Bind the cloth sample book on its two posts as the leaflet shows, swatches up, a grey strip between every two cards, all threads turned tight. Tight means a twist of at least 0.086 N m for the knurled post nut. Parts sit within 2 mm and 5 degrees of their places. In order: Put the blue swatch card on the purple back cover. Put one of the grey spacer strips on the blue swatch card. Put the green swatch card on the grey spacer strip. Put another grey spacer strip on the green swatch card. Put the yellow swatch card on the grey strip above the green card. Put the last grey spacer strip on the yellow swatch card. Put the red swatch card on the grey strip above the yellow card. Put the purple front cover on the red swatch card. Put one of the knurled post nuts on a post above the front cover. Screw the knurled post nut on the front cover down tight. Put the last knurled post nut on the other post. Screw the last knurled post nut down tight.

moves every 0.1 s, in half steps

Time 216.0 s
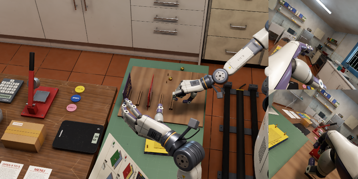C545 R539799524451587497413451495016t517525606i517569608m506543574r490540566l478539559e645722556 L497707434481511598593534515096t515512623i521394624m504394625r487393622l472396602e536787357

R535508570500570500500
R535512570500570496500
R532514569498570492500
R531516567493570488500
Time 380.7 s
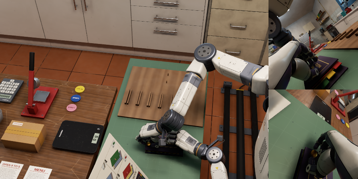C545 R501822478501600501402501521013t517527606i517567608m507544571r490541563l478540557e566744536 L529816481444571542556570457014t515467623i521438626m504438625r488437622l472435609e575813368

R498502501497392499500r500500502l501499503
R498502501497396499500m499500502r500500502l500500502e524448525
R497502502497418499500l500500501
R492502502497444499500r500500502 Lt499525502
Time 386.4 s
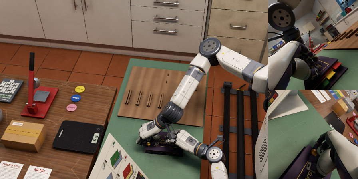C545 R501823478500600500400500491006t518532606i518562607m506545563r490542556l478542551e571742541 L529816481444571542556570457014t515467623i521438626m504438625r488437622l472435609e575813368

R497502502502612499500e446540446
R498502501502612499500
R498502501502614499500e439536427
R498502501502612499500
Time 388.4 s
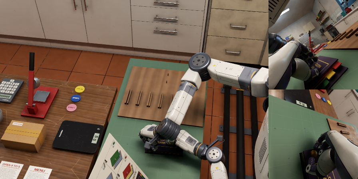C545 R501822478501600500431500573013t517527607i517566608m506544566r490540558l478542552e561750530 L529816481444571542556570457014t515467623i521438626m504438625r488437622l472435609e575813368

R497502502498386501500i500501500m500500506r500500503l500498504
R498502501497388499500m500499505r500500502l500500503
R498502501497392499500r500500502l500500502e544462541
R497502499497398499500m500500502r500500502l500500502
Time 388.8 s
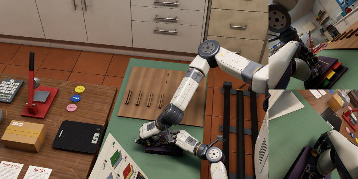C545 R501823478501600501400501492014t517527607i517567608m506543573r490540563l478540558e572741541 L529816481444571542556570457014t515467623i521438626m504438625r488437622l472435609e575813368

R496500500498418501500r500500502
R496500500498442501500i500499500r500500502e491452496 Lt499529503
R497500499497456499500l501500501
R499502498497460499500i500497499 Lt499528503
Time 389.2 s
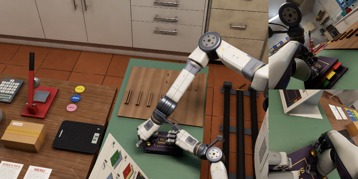C545 R501822478500600501413501451015t517526607i517569609m506544574r490540565l478539559e571731541 L529816481444571542556570457015t515467623i521438626m504438625r488437622l472435609e575812368

R498502501499460498500e485474486 Lt499527503
R497502499500460500500i501496498e501516502 Lt499526503
R499502498499456498500i501495498
R503502498499450498500e520570514 Lt498526503
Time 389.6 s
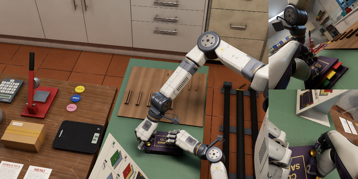C545 R500822478500600501433501426013t517526607i517566607m506544574r490540566l479539560e570732540 L529816481444571542556570457014t516467623i521438626m504438625r488437622l472435609e575813368

R500502500499448498500i500500501
R498504501500446500500
R496502500498432501500i499502501 Lt499526503
R499502498499414498500 Lt499525503
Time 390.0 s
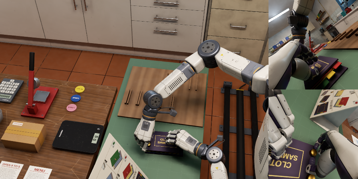C545 R500822478500600501468501405013t517527606i517566608m506544574r490540566l479539560e570744539 L529816481444571542556570457014t515466623i521438626m504438625r488437622l472435609e575813368

R499502498499398498500i500501500e447528443
R497502499500392500500
R496502498500390500500e428510415
R499504498500388500500 Lt499524504
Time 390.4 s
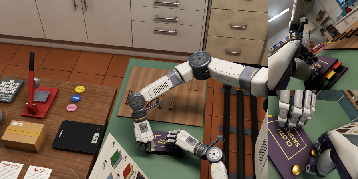C545 R501822477500600500540500409014t517527606i517567608m506544574r490540566l479539560e558749526 L529816481444571542556570457014t515466623i521438626m504438625r488437622l472435609e575813368

R500502500502386499500e431498401
R500502500502386499500 Lt499524503
R498500501502402499500
R498502504503426498500 Lt499525502
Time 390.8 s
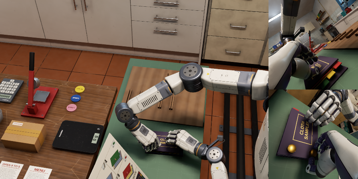C545 R501822476500600498593499462014t517527606i517567608m506544574r490540566l479539560e547749509 L529816481444571542557570457013t516466624i521438626m504438625r488437622l472435609e575813368

R497502507504452500500
Lt498526503
hold
Lt498527503
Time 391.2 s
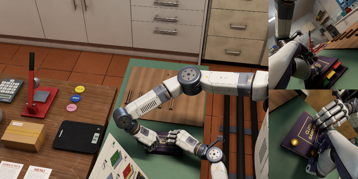C545 R501822477500600500598500483014t517527606i517567608m506544574r490540566l479539560e545748505 L529816481444571542556570457013t515466624i521438626m504438625r488437622l472435609e575813368

R497502502500500500500
Lt498527502
hold
Lt498528502
Rt500505500i500495500
hold
R498504501500502500500i501495500
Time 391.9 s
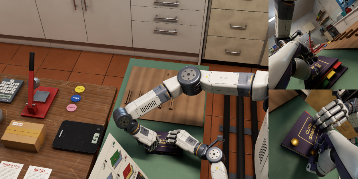C545 R501822477500600500598500483008t517530607i518564608m506544574r490540566l479539560e545748505 L529816481444571542556570457013t515466623i521438626m504438625r488437622l472435609e575813368

hold
R498504501500504500500t500498500i500498499e498494501
Rt501502498i501495497m500500498r500500498l500500498 Lt497529502
R498502501500506500500t501506497i501492496m500500497r500500497
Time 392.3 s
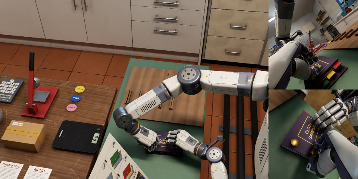C545 R501822477500600500598500480007t517530606i518562607m507544573r490540565l479539559e545748505 L529816481444571542556570457013t515466623i521438626m504438625r488437622l472435609e575813368

R497502502500524500500t501507497i502491496m500500497l500500497
R497502502500550500500t501508497i502490496m500500497r500500497l501500497
R497502502500578500500m500500497r500500497
R495504503500598500500m500500497l501501498e542504573
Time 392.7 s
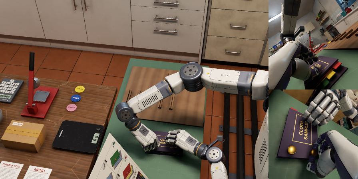C545 R501822476500600501587500451006t518531606i519561608m507544570r491540562l479539556e548749511 L529816481444571543556570457014t515467623i521438626m504438625r488437622l472435609e575813368

R495504503498610501500m500500497r500500497l500500498
R496504505498614501500m500500497l500500498e565494596
R496504505498612501500
R497504507500612500500m500500497r499501498l500501498 Lt498528503
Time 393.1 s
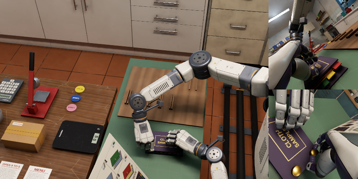C545 R500822477500600501527501404006t518531606i519561608m507544566r491540559l479540554e560748529 L529816481444571542556570457014t515467623i521438626m504438625r488437622l472435609e575813368

R497504507500610500500e567478572 Lt498527503
R499504505498604501500
R498504504498584501500t500508496m500501498r500501499l500501499
R499504503498562501500e517454520
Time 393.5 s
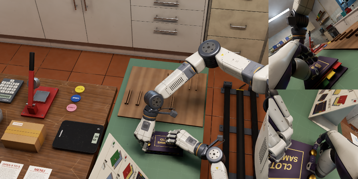C545 R500822477501600500458501409006t518531606i519561608m507544564r490541557l479541552e571743540 L529816481444571542556570457014t515467624i521438626m504438625r488437622l472435609e575813368

R499504503500546500500
R498504504500542500500r500501499l500501499
R497504502500542500500t501507497e486446492
R498504504500542500500r500501499l500500499e477434481
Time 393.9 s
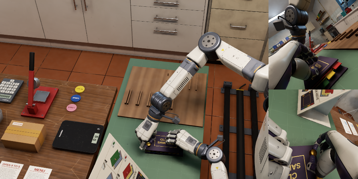C545 R501822478500600500429500430007t518531606i519561608m507545563r490542556l478542551e570733541 L529816481444571542556570457014t515467624i521438626m504438625r488437622l472435609e575813368

R499504503502538499500t500506497i500491496r499501499
R500504500501536497500i500492496 Lt499528502
R498504501499536498500t500505497i501493497
R499504503498538501500t500506497i501492496
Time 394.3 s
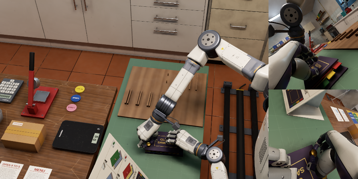C545 R501822478500600500413500450007t518531606i518561608m507545563r489543555l478542551e570729540 L529816481444571542556570457014t515467623i521438626m504438625r488437622l472435609e575813368

R498504504500538500500t501507497i502491496
R497504502502542499500t501508496i502490495e508534505
R499504503502566499500t500508496
R499504503500592500500e485550483
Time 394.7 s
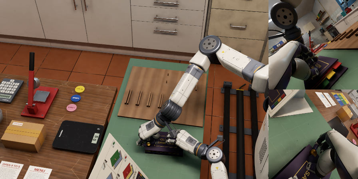C545 R501822478501600500401501487006t518531606i518561608m507545563r489543555l478542551e572738542 L529816481444571542556570457014t515467623i521438626m504438625r488437622l472435609e575813368

R499504503500608500500
R498504501500610500500e452540452
R498504501500590500500
R498504501502570499500 Lt498529502
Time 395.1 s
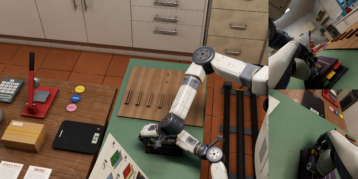C545 R502823478500600499412500548006t518531606i518561608m507545563r489543555l478542551e565746534 L529816481444571542556570457014t515467623i521438626m504438625r488437622l472435609e575812368

R498504501502554499500e468516463
R497504502501548497500
R497504502501546497500
R497504502501544497500
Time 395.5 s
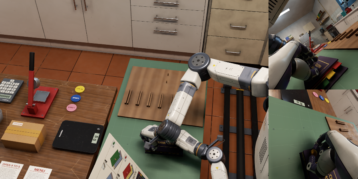C545 R502823478500600500438500578006t517531606i518561608m507545563r489543555l478542551e559750527 L529816481444571542556570457014t515467623i521438626m504438625r488437622l472435609e575813368

R497502502499544498500 Lt499528503
R497502502499544498500e479510468
R498504501499546498500
R498504501501546497500
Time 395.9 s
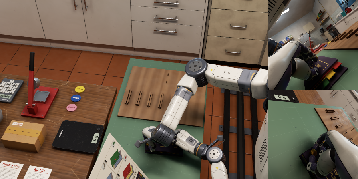C545 R502823478499600500465500594006t517532606i518561608m507545563r489543555l478542551e555752521 L529816481444571542556570457014t515467624i521438626m504438625r488437622l472435609e575813368

R498502501501546497500
R498502501499542498500
R497504502499526498500 Lt499528502
hold
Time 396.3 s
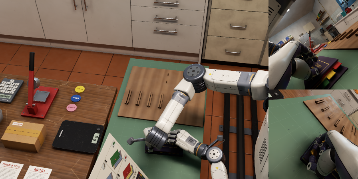C545 R502823477500600500488500599006t517532606i518561608m507545563r489543555l478542551e553756516 L529816481444571542556570457014t515467624i521438626m504438625r488437622l472435609e575813368

Rt501507497i501491496
Rt502508496i502490495
Lt499529502
Rt501506497i501492496
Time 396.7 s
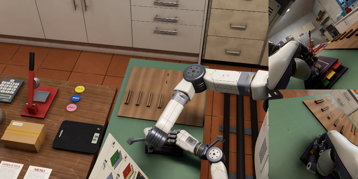C545 R502823477500600500488500599006t518531606i519561608m507545563r489543555l478542551e553756516 L529816481444571542556570457014t515467623i521438626m504438625r488437622l472435609e575813368

R497502502t500502499i500497499
R497502502499498498500t499499500i499501500
R497500502499496498500t500497500i500503500
R498500504500494500500t499495501i499505500
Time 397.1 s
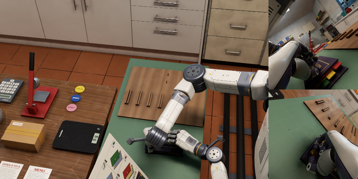C545 R502822478500600500486500599010t517529607i518563608m507545563r489543555l478542551e553756516 L529816481444571542556570457014t515467623i521438626m504438625r488437622l472435609e575813368

R498500504500476500500 Lt498529502
R498502501499450498500t500497500e515480533
R497502502499422498500t500500499m500499505r500499502l500499501
R498502504500400500500m500498507r500498506l501498505e538460566
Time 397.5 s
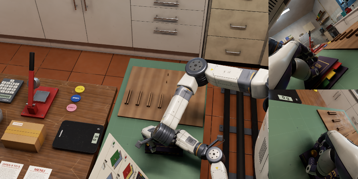C545 R501822478501600501448500585014t517526607i517567608m507544565r490542556l478541551e556752522 L529816481444571542556570457014t515467623i521438626m504438625r488437622l472435609e575813368

R496502505498388501500m500498508r500499505l501498504
R497502502497386499500t501500500i500500499m500500506r500499507l501499506e556456574
R497502502499388498500m500501504
R496500500500388500500m500501503r500499505l500499504
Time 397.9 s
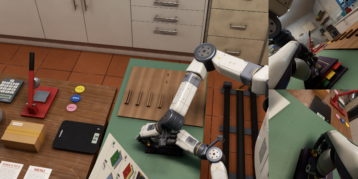C545 R501822478501600501405501531013t517527606i517567608m507543572r490540563l478540557e566744536 L529816481444571542556570457014t515467623i521438626m504438625r488437622l472435609e575813368

R497502502498408501500r500500502l500500502e539466537
R497500502496430500500
R496500500497462499500
hold
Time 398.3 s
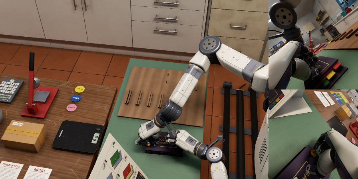C545 R501822478500600501402500480014t517527606i517567607m507544574r490540566l478539559e572738542 L529816481444571542556570457014t515467623i521438626m504438625r488437622l472435609e575813368

R498502501498498501500r500500501 Lt499528503
hold
hold
Rt500505500i501495500 Lt499528502
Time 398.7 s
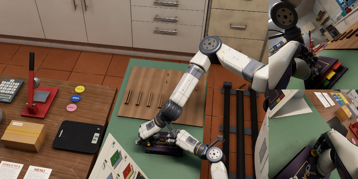C545 R501822478500600500402500480014t518527606i517567607m507544574r490540566l478539559e572738542 L529816481444571542556570457014t515467624i521438626m504438625r488437622l472435609e575813368

R497506502499502498500
R497506502499504498500
R498506501500504500500t499500500i500495500
Rt500501499i500497499r500500499
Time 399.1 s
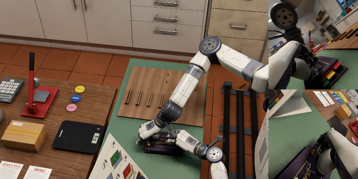C545 R501823478500600500402500482008t517530607i518562608m507544574r490540566l478539559e572739542 L529816481444571542556570457014t515467623i521438626m504438625r488437622l472435609e575813368

R498504501502506499500t501511494i502488494m500500498r500500497l501500498
R499504503502528499500t503521488i504481487m500500497
R499502503500554500500t503523487i505479486m500500497r500500497l501501497
R499502503500582500500t504525486i505477485m500500497r500500497e471534471
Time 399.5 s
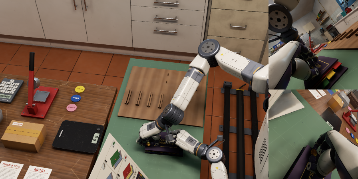C545 R501823478500600500400500508006t517531606i518561607m507544571r490540563l479540557e571742540 L529816481444571542556570457014t515467623i521438626m504438625r488437622l472435609e575813368

R500502500500600500500m500500497l501500498e453534453
R498504501500590500500i505476484m500500497r500500497l500500498 Lt499529502
R498504501500568500500m500500497l500500498
R498504501500554500500e469514465
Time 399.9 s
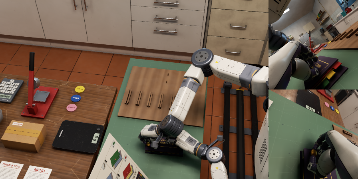C545 R502822478500600500418500557006t516532607i519561609m507544568r490540560l479540554e563748532 L529816481444571542556570457014t515467623i521438626m504438625r488437622l472435609e575813368

R498504501501548497500t505525484i505476482m500500497r500501497l500501498
R498504501501546497500
R499504503500544500500m500500497l500501498
R499504503500544500500 Lt499528503
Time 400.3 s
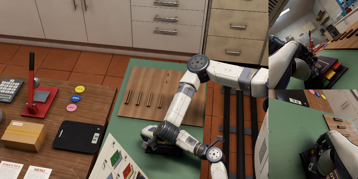C545 R502822478500600500444500583005t513532607i518561608m507544564r490541558l478541552e558751526 L529816481444571542556570457014t515467623i521438626m504438625r488437622l472435609e575813368

R499504503501544497500t508524484m500501498r500501499l500501498
R498504501501544497500e481512469
R498504501500544500500 Lt499527503
R498504501500544500500t509524484r500501499
